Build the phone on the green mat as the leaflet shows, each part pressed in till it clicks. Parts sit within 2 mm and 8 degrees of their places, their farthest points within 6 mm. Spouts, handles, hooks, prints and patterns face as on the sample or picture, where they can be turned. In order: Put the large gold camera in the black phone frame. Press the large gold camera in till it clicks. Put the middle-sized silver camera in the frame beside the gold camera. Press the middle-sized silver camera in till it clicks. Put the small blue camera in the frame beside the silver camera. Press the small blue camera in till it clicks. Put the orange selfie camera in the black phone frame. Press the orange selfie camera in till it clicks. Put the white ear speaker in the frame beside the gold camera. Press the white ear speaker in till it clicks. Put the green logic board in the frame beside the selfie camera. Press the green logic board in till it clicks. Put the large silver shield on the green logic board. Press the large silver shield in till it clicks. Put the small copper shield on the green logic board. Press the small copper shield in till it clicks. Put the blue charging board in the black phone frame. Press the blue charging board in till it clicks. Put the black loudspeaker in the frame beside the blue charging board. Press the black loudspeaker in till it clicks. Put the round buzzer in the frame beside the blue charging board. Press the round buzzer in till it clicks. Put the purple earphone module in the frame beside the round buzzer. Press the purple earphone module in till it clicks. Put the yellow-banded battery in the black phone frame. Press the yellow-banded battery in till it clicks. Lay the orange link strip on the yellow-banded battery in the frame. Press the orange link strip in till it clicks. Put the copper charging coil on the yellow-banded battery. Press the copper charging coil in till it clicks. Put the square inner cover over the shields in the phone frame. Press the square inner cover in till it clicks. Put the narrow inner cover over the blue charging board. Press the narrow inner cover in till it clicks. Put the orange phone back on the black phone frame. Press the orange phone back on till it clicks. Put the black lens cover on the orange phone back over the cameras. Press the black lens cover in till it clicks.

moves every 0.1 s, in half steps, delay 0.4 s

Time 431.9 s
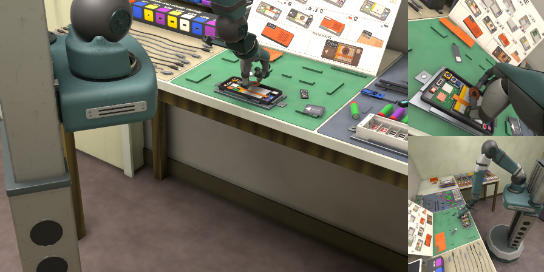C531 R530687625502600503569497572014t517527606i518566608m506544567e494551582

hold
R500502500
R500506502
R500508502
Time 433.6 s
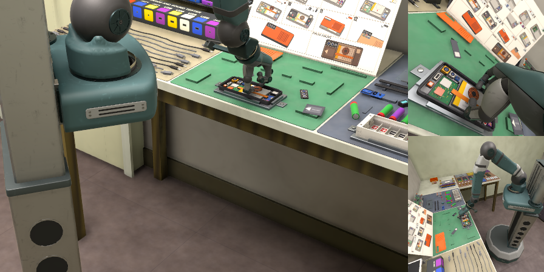C531 R531689624502600502570497572016t517525607i518566607m506544567e495553582

R500492500
R500488500
Rm500500501
R500496500m500500504
Ri500499500m500499505
R500500500m500500505
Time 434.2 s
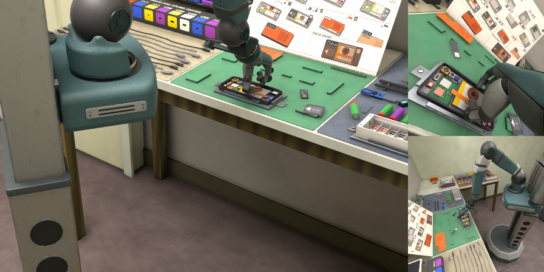C531 R531688624502600502569497572018t517524607i517570608m506544567e495552582

Rt500501500m500500503
hold
R497492496t500500499i500501500
R495478493498500500500
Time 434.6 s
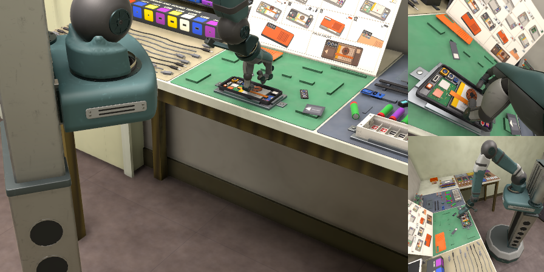C531 R531687624502600502569497572018t517523607i517570608m506543572e495551581

R489470486496500503500t498493500i499507499
R482476479493500507500
R478484477490500510500t499490504i499510504
R480488477484500515500t499492507i499507507
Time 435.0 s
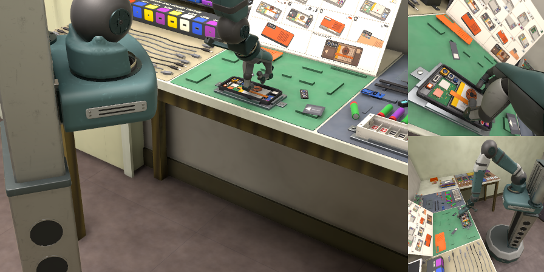C531 R530686624502600502569497572018t517524606i517570608m506544574e494551581

R482488479483500517500t500493507i499508510
R482488481481502518500t500492512i499511514
R485492484486502515500t500492511i500508510
R493496493493500507500t501493508
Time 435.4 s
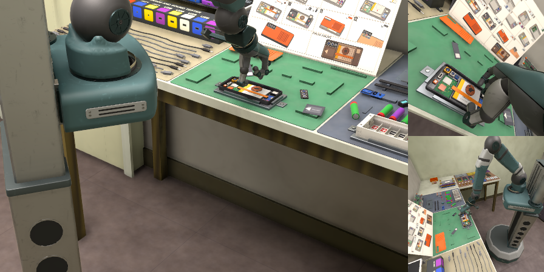C531 R527682619497600496569505572032t516515609i516579610m506544574e491545577

Rt503496503
Rt502499501
Rt501499500
Rt497499500
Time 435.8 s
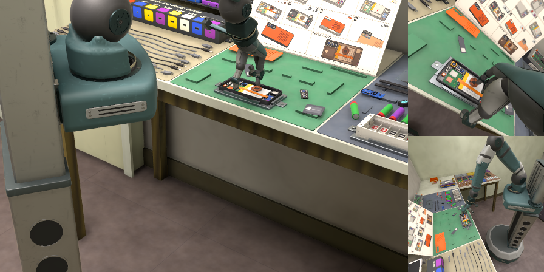C531 R523680615486598486569520570048t515504622i515592625m506544574e489542575

hold
R502506500t498500500
R502514500
R500518500
R500516500
